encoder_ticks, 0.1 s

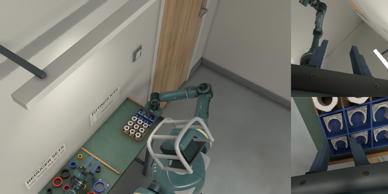R joints 98 75 -122 105 -96 66 122, 393 -402 43, 0 -1 -100, 100 -1 0, 40. L joints 15 11 2 87 -60 89 -139, 445 110 200, -1 -94 34, 47 29 83, 45. Torso joints 477. Base. Camera -111 683 1764, 29 -55 -78, -83 -55 8
3158,2899,664,3248,959,2803,3438,40,2222,2168,2076,3036,1361,3061,469,45,477,0,0,2048

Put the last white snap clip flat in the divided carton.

3181,2913,681,3264,969,2842,3435,40,2222,2168,2076,3037,1361,3061,469,45,477,0,0,2048
